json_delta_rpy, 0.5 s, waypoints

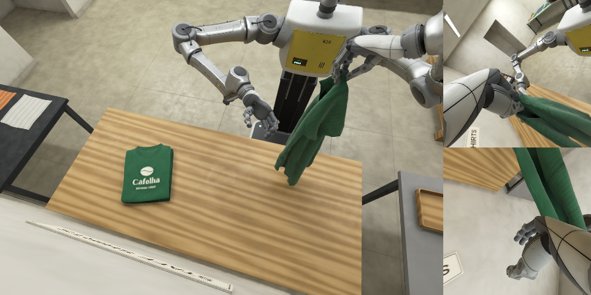R 665 -144 582, 94 19 27, -4 87 -48, 59, tips 13 14 134, 25 89 136, 7 88 135, -12 89 131. L 559 44 763, 17 -24 -96, 45 88 -14, 0, tips 18 -44 134, 27 -55 136, 6 -54 136, -11 -51 132. Base. Camera 1064 -110 1220, -42 -19 -89, -30 95 -6

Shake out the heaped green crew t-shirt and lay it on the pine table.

{"right": {"position": {"x": 3.7, "y": -21.9, "z": -92.1}, "rotation": {"roll": 65.1, "pitch": 51.2, "yaw": 23.5}, "thumb": {"thumb_x": 0.1, "thumb_y": 0.0, "thumb_z": 0.0}}, "left": {"position": {"x": -0.3, "y": -0.1, "z": 0.5}, "thumb": {"thumb_x": 6.0, "thumb_y": -41.8, "thumb_z": -23.9}, "index": {"index_x": -9.6, "index_y": 25.3, "index_z": -13.1}, "middle": {"middle_x": -1.6, "middle_y": 13.7, "middle_z": -8.3}, "ring": {"ring_x": 0.0, "ring_y": -0.7, "ring_z": 0.0}}}
